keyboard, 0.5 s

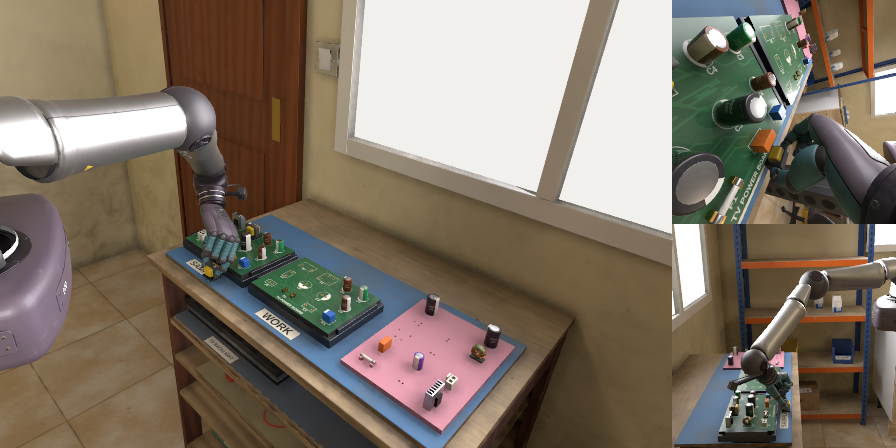R -244 562 872, -31 88 -36, 75 0 -66, 19, tips 15 22 124, 15 69 125, 6 43 72, -10 40 64, -22 39 58. Camera 1407, 3 45 89, 100 -6 0

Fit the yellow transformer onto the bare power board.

> d3 r30 q11 x15 thumb 0 1 -1 index 0 -1 0 middle 0 0 -5 ring 0 0 -4 little 1 1 -4
